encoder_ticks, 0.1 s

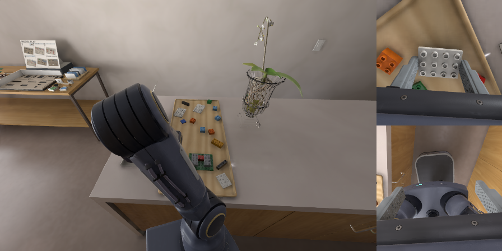R joints -41 18 1 59 -17 115 36, 367 -78 446, 0 0 -100, 0 -100 0, 110. L joints 22 -21 -69 136 -33 35 149, 14 434 44, 0 0 -100, -61 79 0, 63. Torso joints 579. Base. Head 76 44. Camera -10 81 677, 17 70 -70, 97 -24 0
1582,2257,2058,2721,1858,3361,2462,110,2302,1810,1265,3596,1675,2449,3743,63,579,0,0,2048,2912,2549

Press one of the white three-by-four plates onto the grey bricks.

1582,2256,2058,2722,1858,3359,2462,110,2287,1796,1341,3577,1661,2508,3704,53,580,0,0,2048,2912,2549
